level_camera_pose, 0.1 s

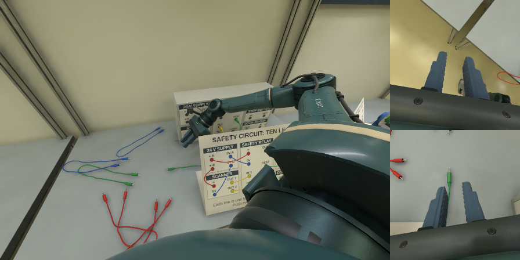R -47 449 447, -67 70 -25, -35 1 94, 22. L -509 214 -133, -31 89 34, 75 0 66, 25. Base. Head -41 40. Camera 582, 0 64 77, 100 0 0
R488612362433570475465501594022 L373554217469589534575500566025 B500500500 E500500

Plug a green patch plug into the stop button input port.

R479618356448580471453501588022 L373554217469589535575500566025
